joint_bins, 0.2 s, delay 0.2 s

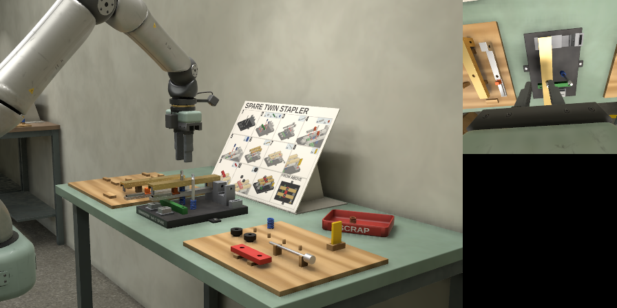R joints 4 36 29 88 -19 61 30, 583 159 143, 0 0 -100, 0 -100 0, 34. Torso joints 487. Base. Camera -118 -1070 373, 56 81 -16, 82 -57 0

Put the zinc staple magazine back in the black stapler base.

109 143 126 104 125 137 139 78 128 128 128 128
